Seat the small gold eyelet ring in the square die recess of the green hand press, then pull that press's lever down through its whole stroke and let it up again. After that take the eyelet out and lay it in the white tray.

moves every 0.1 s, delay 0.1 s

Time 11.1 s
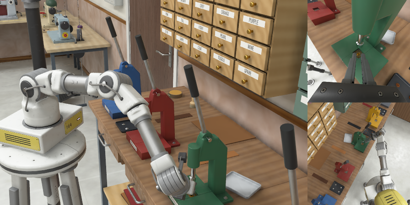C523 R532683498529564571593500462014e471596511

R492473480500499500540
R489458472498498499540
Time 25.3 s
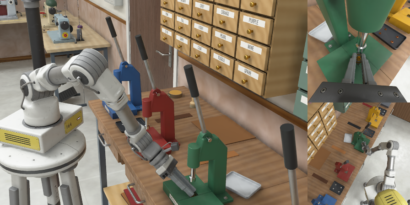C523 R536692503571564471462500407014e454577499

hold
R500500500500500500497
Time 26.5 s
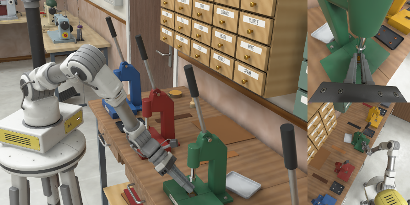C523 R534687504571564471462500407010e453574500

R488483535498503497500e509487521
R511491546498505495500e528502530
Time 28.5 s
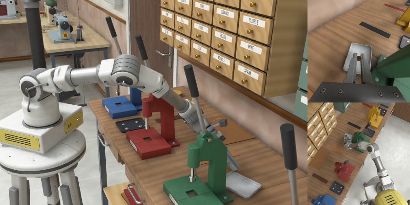C523 R578686529561564453439500421010e479590532

R503527496
R502519498
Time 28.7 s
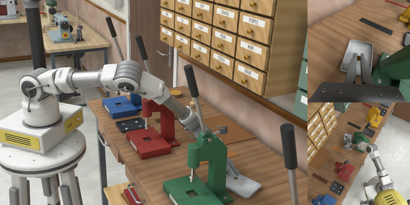C523 R579694528561564453439500421010e481597532

R501514499
hold
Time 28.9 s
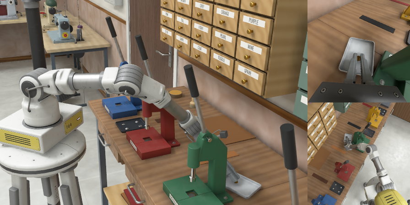C523 R579696528561564453439500421010e481599532

R500502500
hold
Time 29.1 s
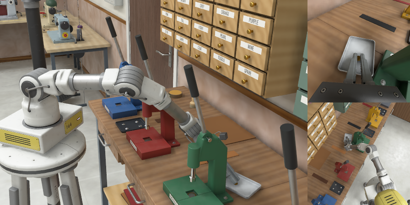C523 R579697528561564453439500421010e481600532

hold
R500501500500500500511
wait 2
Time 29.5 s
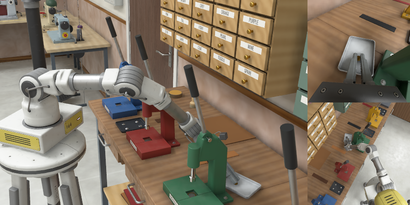C523 R579698528561564453439500421019e481600532

hold
R500493500
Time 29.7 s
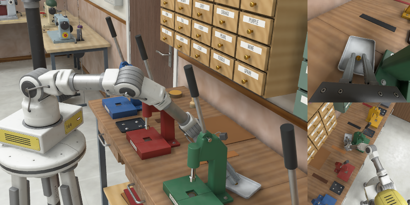C523 R579698528561564453439500421021e482600532

R499481501
R496467503500500500520
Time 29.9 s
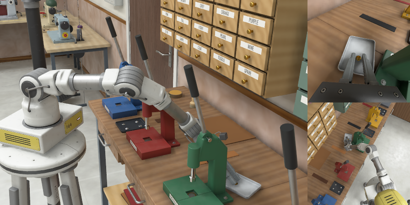C523 R579696528561564453439500421021e481598532

R491457506
R488451509
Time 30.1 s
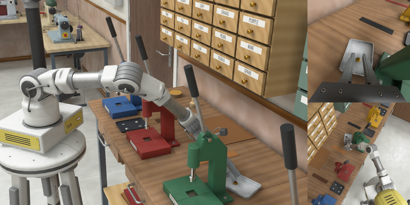C523 R578691528561564453439500421030e480595532

R486449511
R486454510
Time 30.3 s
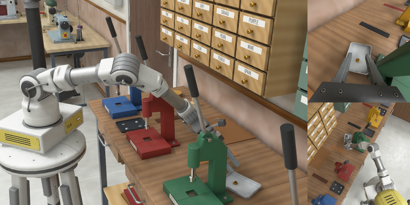C523 R575679530561564453439500420041e477583531

R487460510
R491472506e490479498
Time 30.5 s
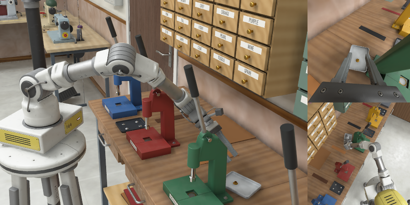C523 R573672532561564454440500420041e475579531

R496485504
hold
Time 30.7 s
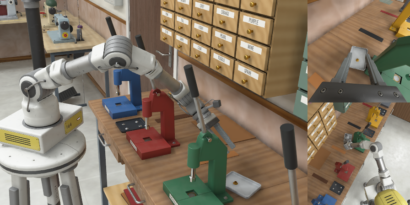C523 R571666534561564454440500420041e473574531

hold
R500500500
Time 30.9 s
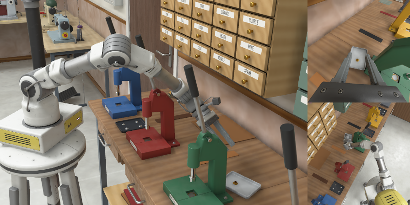C523 R571665534561564453439500421041e472573530

hold
hold
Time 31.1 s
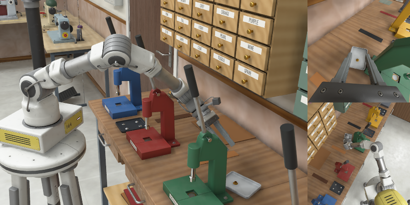C523 R571665534561564453439500421041e472573530

hold
hold
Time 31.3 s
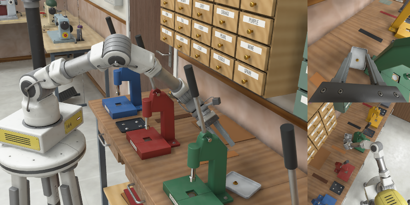C523 R571665534561564453439500421041e472573530

hold
hold
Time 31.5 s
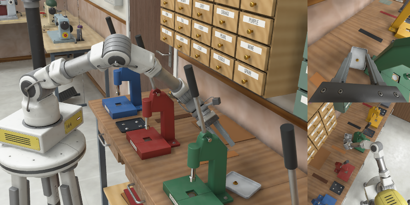C523 R571665534561564453439500421041e472573530

done
